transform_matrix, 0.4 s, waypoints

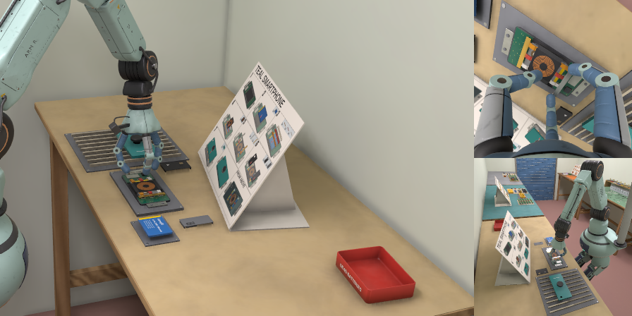R 371 149 55, 0 -20 -98, 1 98 -20, 53, tips 0 -28 144, 35 15 146, -34 15 146. Base. Camera -189 -1517 907, 40 82 -42, 91 -41 7
matrix: -1.000 0.007 0.001 0.371 0.007 0.980 -0.199 0.149 -0.002 -0.199 -0.980 0.055; gripper: 0.053; thumb: 0.000 -0.028 0.144; index: 0.035 0.015 0.146; middle: -0.034 0.015 0.146
base: 0.000 0.000 0.000

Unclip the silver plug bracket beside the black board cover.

matrix: -1.000 0.025 -0.002 0.442 0.025 0.981 -0.191 0.161 -0.003 -0.191 -0.982 0.048; gripper: 0.039; index: 0.021 0.012 0.143; middle: -0.021 0.012 0.143
